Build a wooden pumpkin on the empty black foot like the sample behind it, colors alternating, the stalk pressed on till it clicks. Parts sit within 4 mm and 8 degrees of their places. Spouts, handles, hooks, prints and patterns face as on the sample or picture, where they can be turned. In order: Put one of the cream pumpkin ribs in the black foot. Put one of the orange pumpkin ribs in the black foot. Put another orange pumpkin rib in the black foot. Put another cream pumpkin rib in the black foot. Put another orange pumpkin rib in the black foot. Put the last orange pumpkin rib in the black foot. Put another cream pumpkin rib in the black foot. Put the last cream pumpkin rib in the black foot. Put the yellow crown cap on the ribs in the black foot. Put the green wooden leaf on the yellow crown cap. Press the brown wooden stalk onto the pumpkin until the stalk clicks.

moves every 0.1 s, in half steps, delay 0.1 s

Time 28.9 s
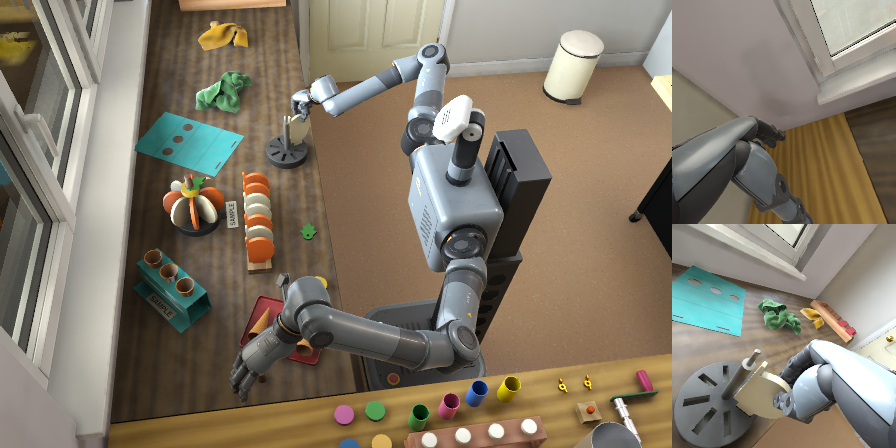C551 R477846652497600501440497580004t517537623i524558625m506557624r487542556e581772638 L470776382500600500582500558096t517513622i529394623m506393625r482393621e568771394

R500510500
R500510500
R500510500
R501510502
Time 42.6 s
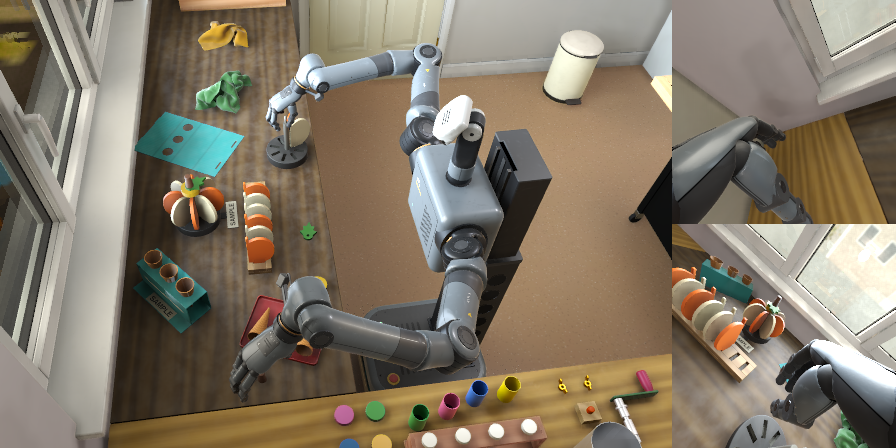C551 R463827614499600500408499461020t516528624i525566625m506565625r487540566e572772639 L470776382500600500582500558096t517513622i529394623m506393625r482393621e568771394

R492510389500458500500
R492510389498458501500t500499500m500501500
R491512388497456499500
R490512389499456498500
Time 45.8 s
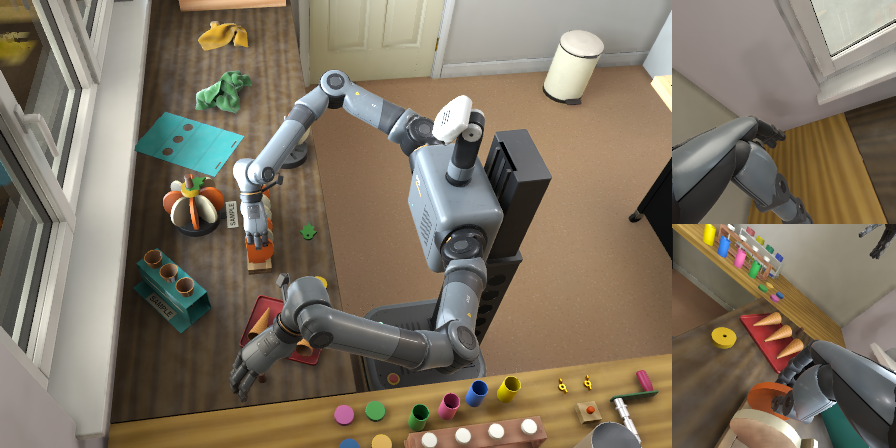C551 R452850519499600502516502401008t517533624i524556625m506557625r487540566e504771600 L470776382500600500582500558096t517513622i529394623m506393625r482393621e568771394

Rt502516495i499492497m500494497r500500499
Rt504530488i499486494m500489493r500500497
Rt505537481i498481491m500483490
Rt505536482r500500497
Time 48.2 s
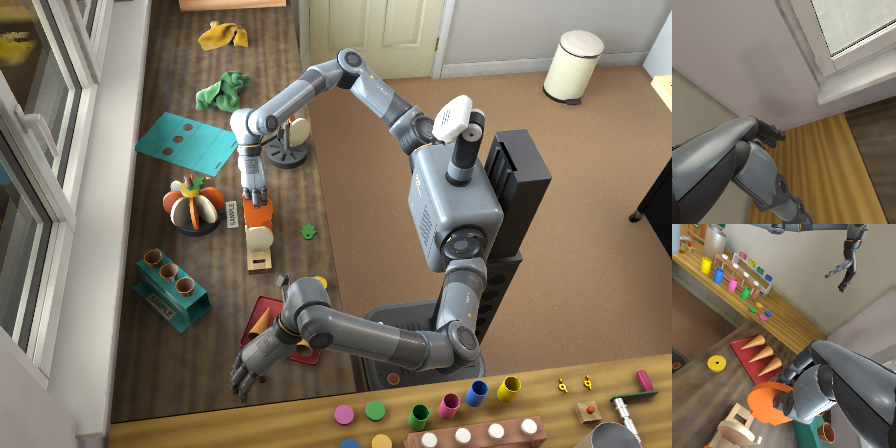C551 R455807528498600502513502401004t516536623i524556625m506556624r487542557e517756611 L470776382500600500582500558096t517513622i529394623m506393625r482393621e568771394

R526496611502510499500
R526502611502510499500
R527506608500508500500
R527512608500508500500
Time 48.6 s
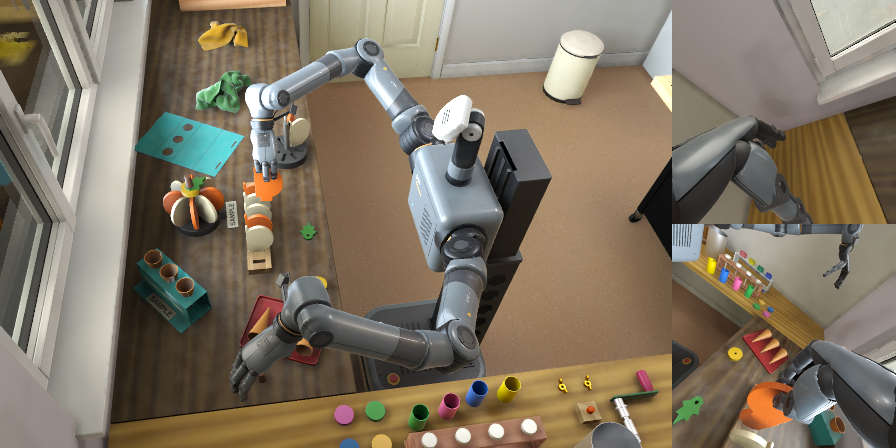C551 R461806552499600501506501400004t516536623i524556625m506556624r487542557e532760626 L470776382500600500582500558096t517513622i529394623m506393625r482393621e568771394

R525518609502510499500
R525522609502510499500
R525524609502508499500t506534483i498479490m500484491r500501499
R524522607500508500500
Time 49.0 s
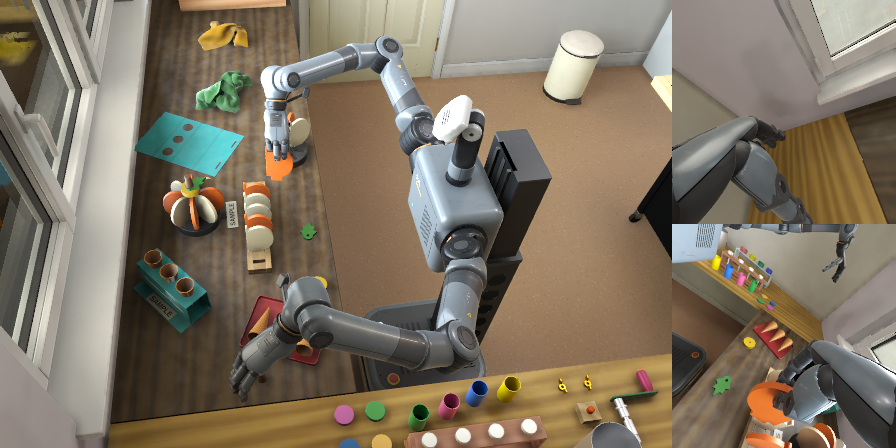C551 R468811580499600501498501400004t516536623i524556625m506556624r487542557e548764634 L470776382500600500582500558096t517513622i529394623m506393625r482393621e568771394

R526524606500508500500
R526526606501510497500
R525528605501510497500
R524536603500508500500e541516510
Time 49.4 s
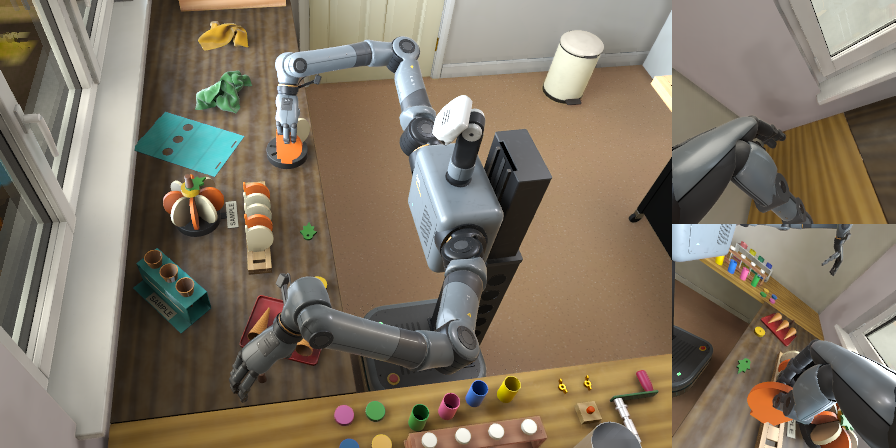C551 R474816600500600500492500400004t517536623i524556625m506556624r486543556e560767638 L470776382500600500582500558096t517513622i529394623m506393625r482393621e568771394

R524542603500508500500
R523544601500510500500
R525546600502510499500
R522548592502508499500
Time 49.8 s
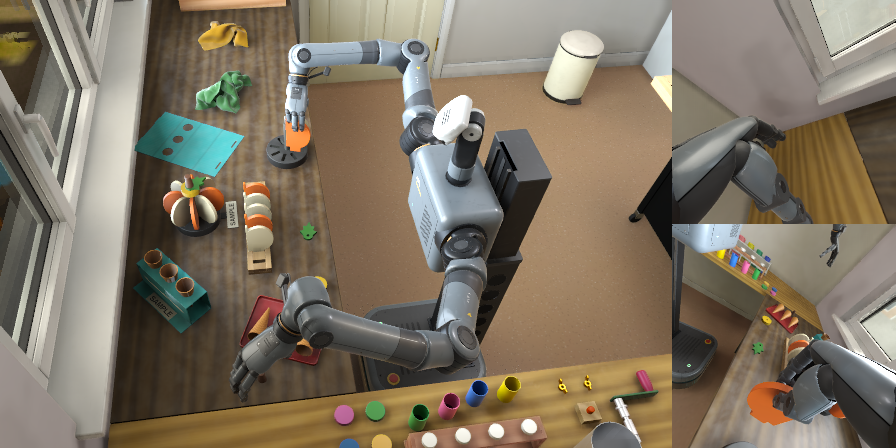C551 R480827626500600500484500401004t517536623i524556625m506556624r486543556e567770639 L470776382500600500582500558096t517513622i529394623m506393625r482393621e568771394

R516554582500508500500
R508558559
R501560535503502501500
R495544515503502501500
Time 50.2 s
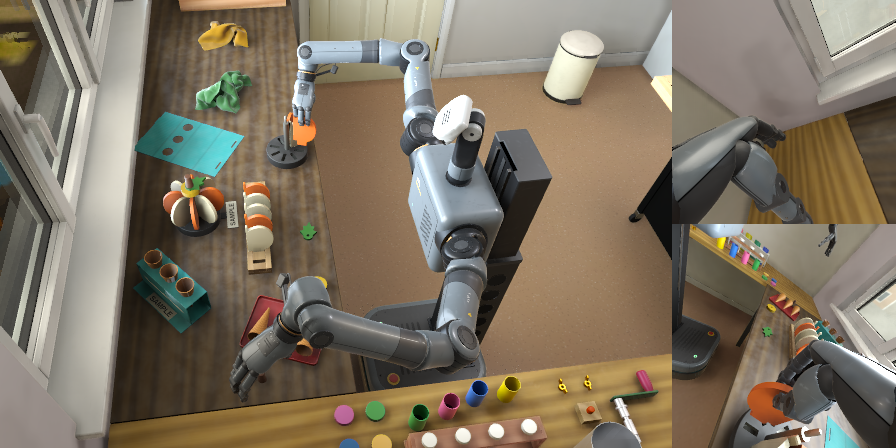C551 R483838639500600499481499402004t517536623i524556625m506556624r486543556e564770639 L470776382500600500582500558096t517513622i529394623m506393625r482393621e568771394

R497526502
hold
R502502499
hold
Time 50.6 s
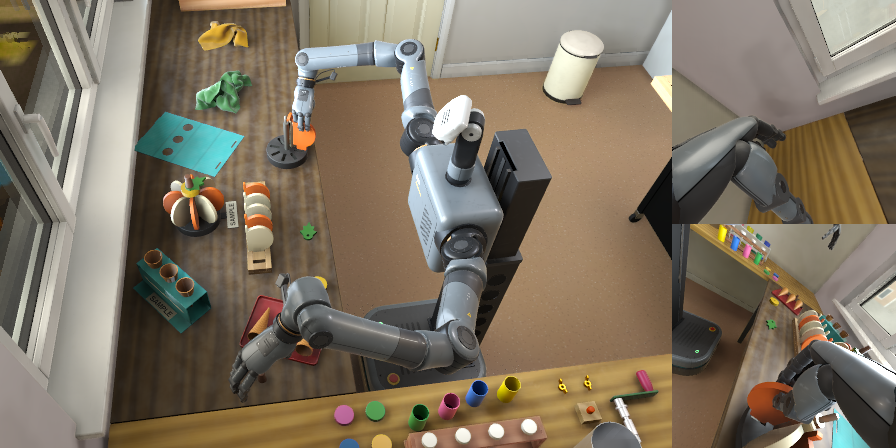C551 R483844640500600500480500402004t517536623i524556625m506556624r486543556e563770639 L470776382500600500582500558096t517513622i529394623m506393625r482393621e568771394

hold
hold
hold
R499498498
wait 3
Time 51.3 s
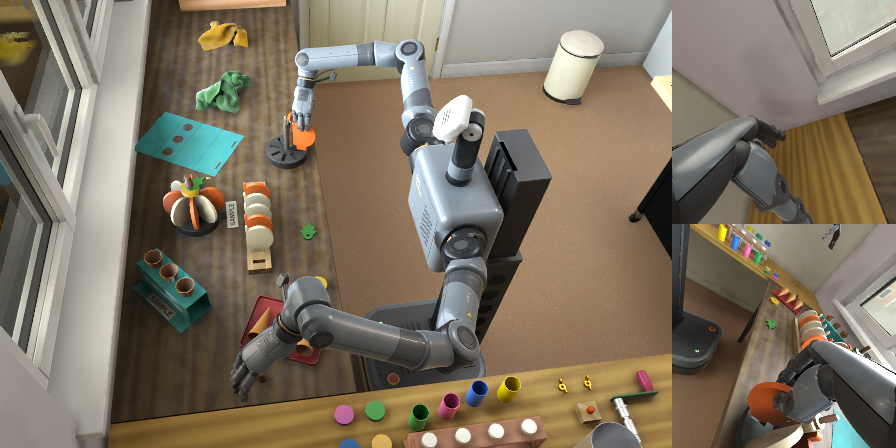C551 R482844639500600500480500402004t517536623i524556625m506556624r486543556e563770639 L470776382500600500582500558096t517513622i529394623m506393625r482393621e568771394

R497500499
R496502500499500498500
R494504501499498498500
R491504501499498498500
R491504501498498497500
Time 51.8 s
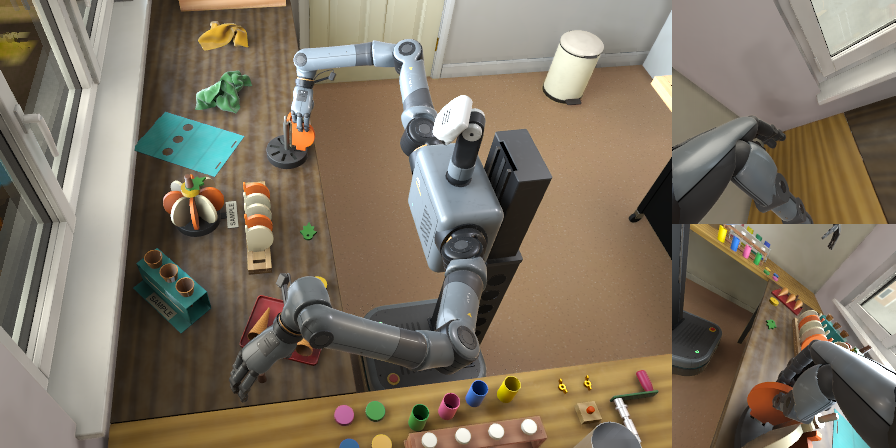C551 R481844640501600500481500402004t517536623i524556625m506556624r486543556e560769638 L470776382500600500582500558096t517513622i529394623m506393625r482393621e568771394

R491504501
R492506503
R496508500
R500510500
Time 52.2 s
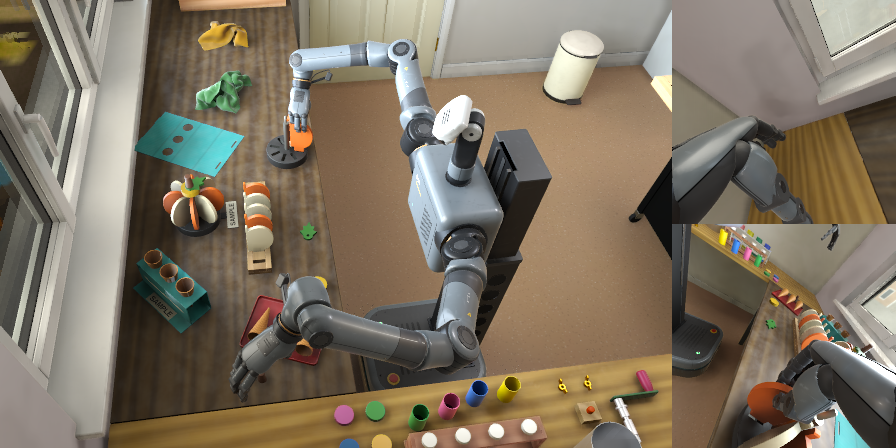C551 R479846640502600499482499402004t517536623i524556625m506556624r486543556e557769638 L470776382500600500582500558096t517513622i529394623m506393625r482393621e568771394

R500510500
R500510500
R500510500
R500510500
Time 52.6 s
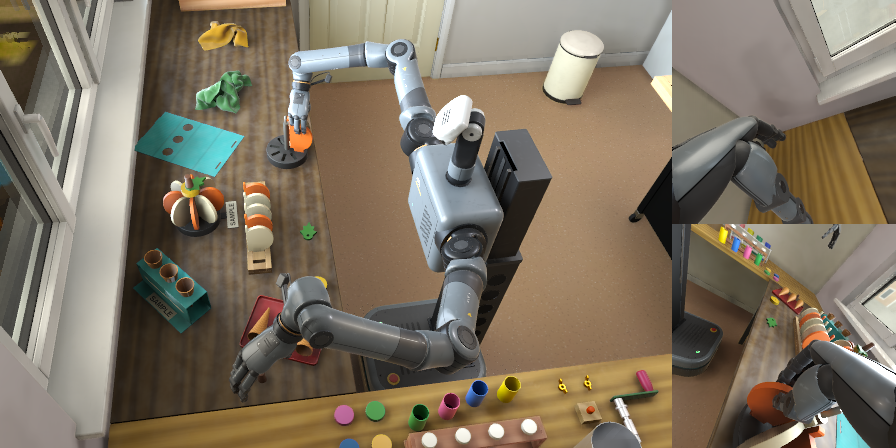C551 R479848640502600499482499402004t517536623i524556625m506556624r486543556e556769638 L470776382500600500582500558096t517513622i529394623m506393625r482393621e568771394

R502510499
R502508499
R500508500t506534483i498478489m500484492
R500506500
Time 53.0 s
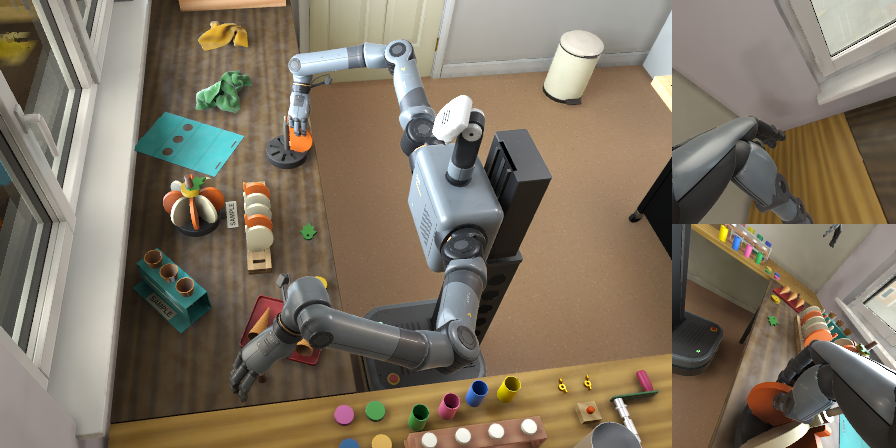C551 R479850640502600499482499402004t517536623i524556625m506556624r486543556e555770638 L470776382500600500582500558096t517513622i529394623m506393625r482393621e568771394

hold
hold
R501504502499500498500
hold
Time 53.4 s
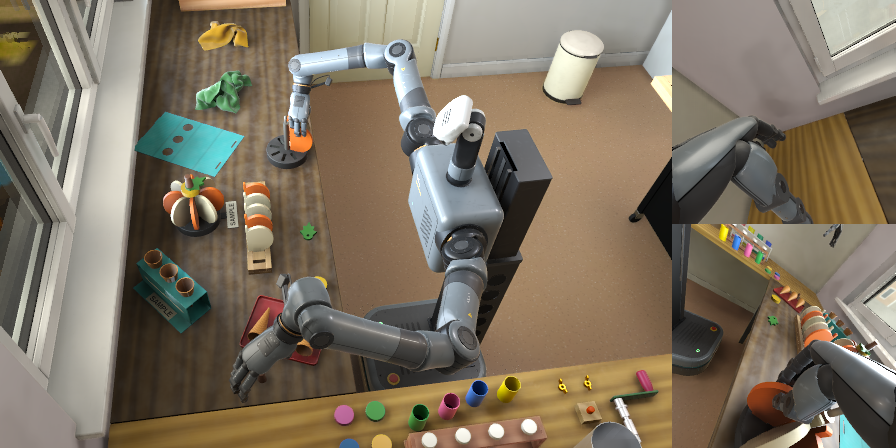C551 R479850640502600499482499402004t517535623i524556625m506556624r486543556e555770638 L470776382500600500582500558096t517513622i529394623m506393625r482393621e568771394

hold
R500502500t503518493i499489495m500492496
Rt501500500i500499500m500499500
Rt500499500i500501500m500501500
Rt500499500i500502500m500502500
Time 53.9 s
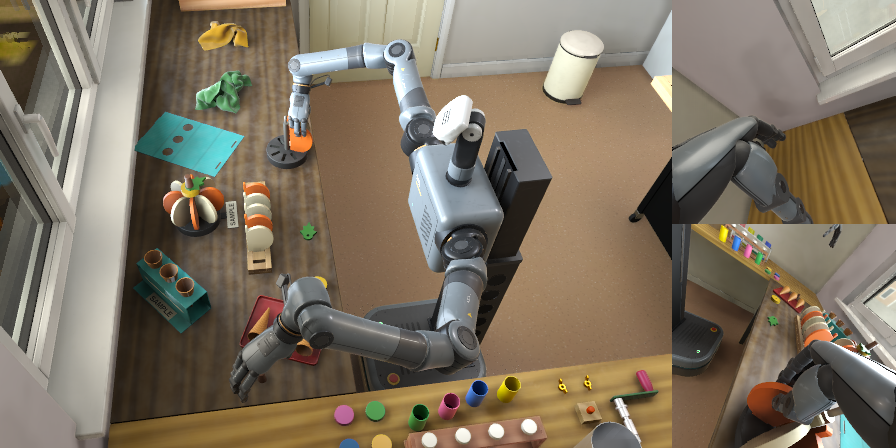C551 R479850640502600499482499402007t517533624i524557625m506557625r486543556e555770638 L470776382500600500582500558096t517513622i529394623m506393625r482393621e568771394

Rt500499500i500502500m500502500
Rt500498500i500503500m500503500
Rt500494500i501507500m500507500r500499504
Rt500496500r500499505
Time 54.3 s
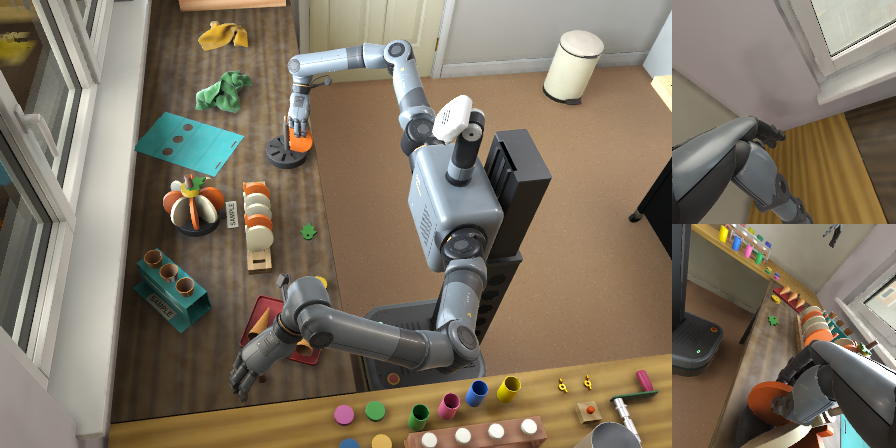C551 R479850640503600499482499402014t517530624i525561625m506561625r486542557e554770638 L470776382500600500582500558096t517513622i529394623m506393625r482393621e568771394

R500498500t500498500m500504500r500500506
R500494500r500499505
R500486500r500499505
R501472502r500499504
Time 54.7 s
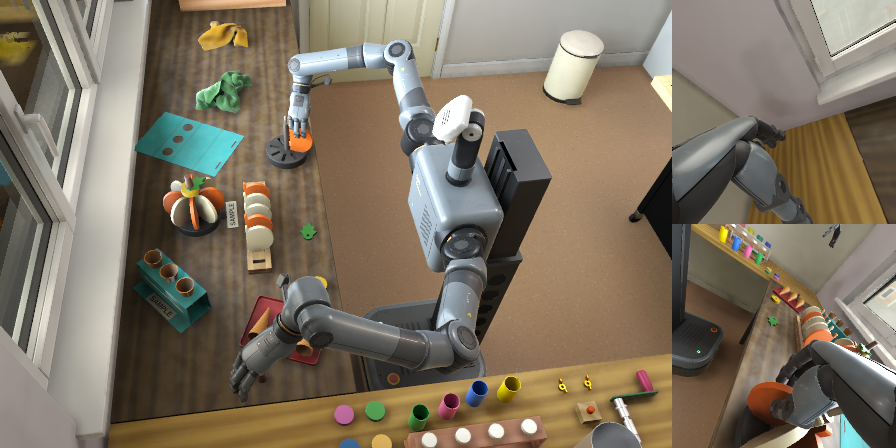C551 R479848640503600499482499402020t517528624i525565625m506565625r487541565e555769638 L470776382500600500582500558096t517513622i529394623m506393625r482393621e568771394

R501458502r500499502
R502444499
R502434499500498500500
R500428500
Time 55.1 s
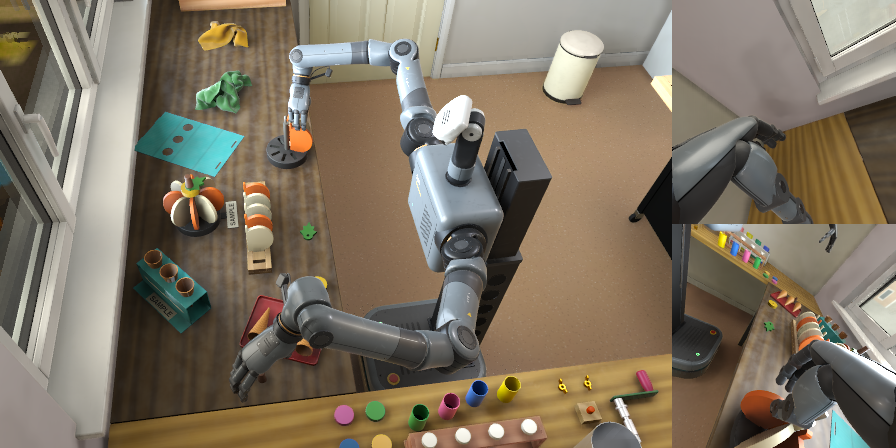C551 R480837640502600499482499402021t517528624i525565625m506565625r487540566e559769638 L470776382500600500582500558096t517513622i529394623m506393625r482393621e568771394

R500422500
R501422502
R503428501
R502444499
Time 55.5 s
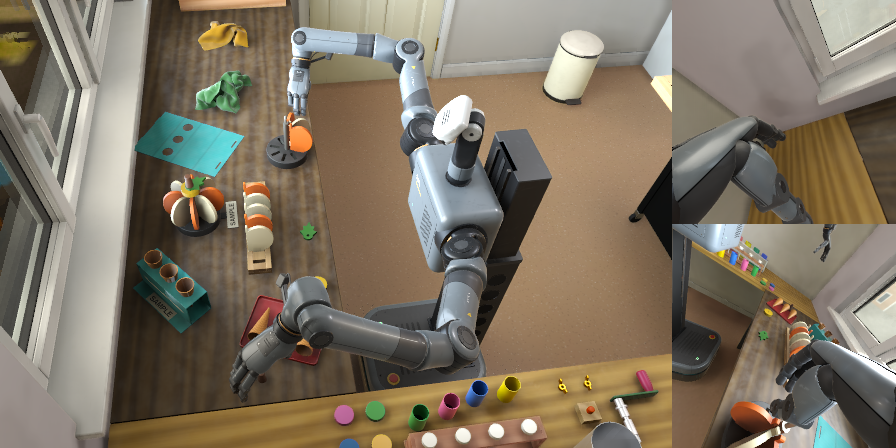C551 R480821640502600499482499402021t517528624i525565625m506565625r487540566e562768638 L470776382500600500582500558096t517513622i529394623m506393625r482393621e568771394

R500462500
R500482500
hold
hold
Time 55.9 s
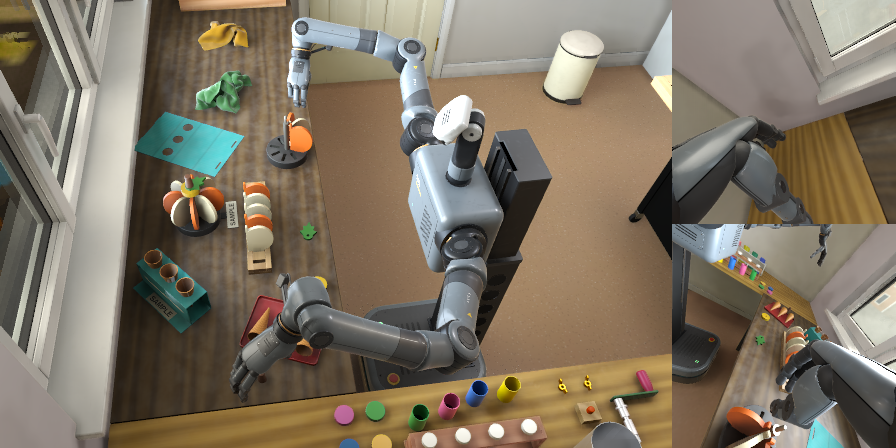C551 R480815640503600499482499402021t517528624i525565625m506565625r487540566e562768638 L470776382500600500582500558096t517513622i529394623m506393625r482393621e568771394

hold
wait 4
B503500500
B513500500
B526500500
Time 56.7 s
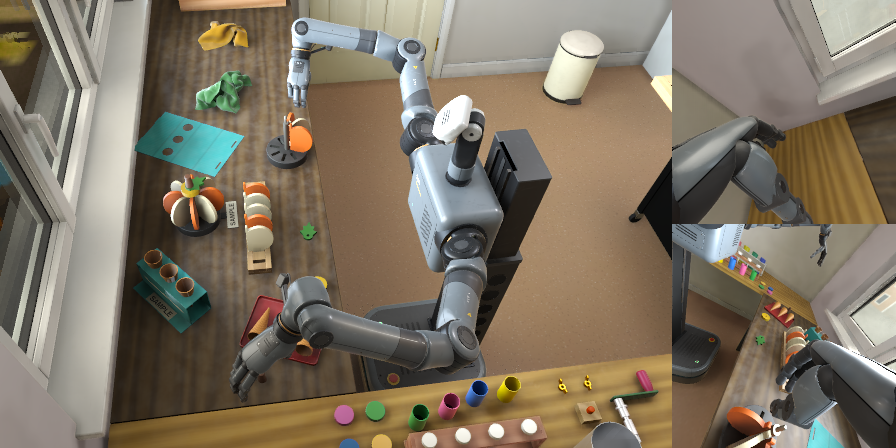C551 R479815640502600499482499402021t517528624i525565625m506565625r487540566e559768638 L470775382500600500582500558096t517513622i529394623m506393625r482393621e566771393

R490504499 B532500500
B526500500
R497502499 B512500500
hold
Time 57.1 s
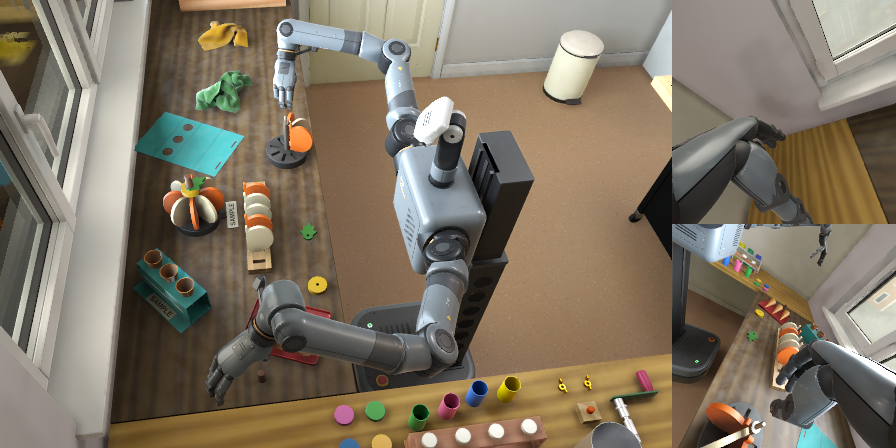C551 R464817637504600499482499402021t517528624i525565625m506565625r487540566e549768636 L455778379501600500582499558096t517513622i529394623m506393625r482393621e555771392

hold
hold
hold
hold
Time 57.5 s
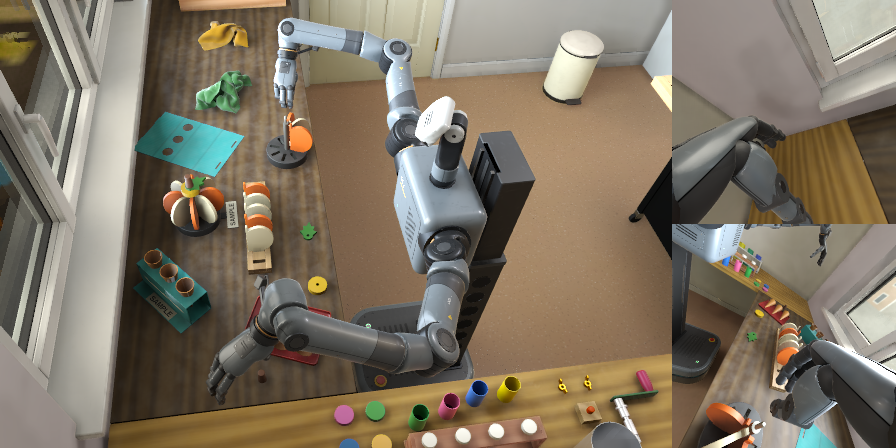C551 R469815638502600498482499402021t517528624i525565625m506565625r487540566e550768636 L459775380499600500582501558096t517513622i529394623m506393625r482393621e556771392

hold
hold
hold
hold
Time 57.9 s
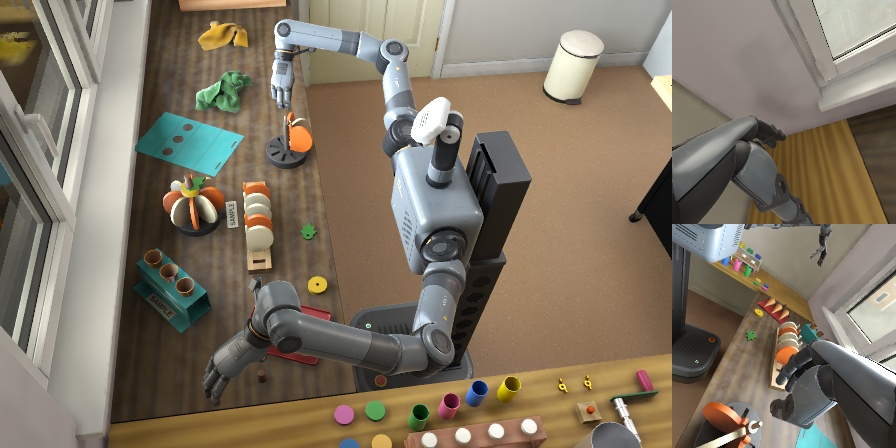C551 R467816638503600499482499402021t517528624i525565625m506565625r487540566e549768636 L458776380500600500582500558096t517513622i529394623m506393625r482393621e556771392

R497492499
R496480498
R499466487
R499462472500498500500
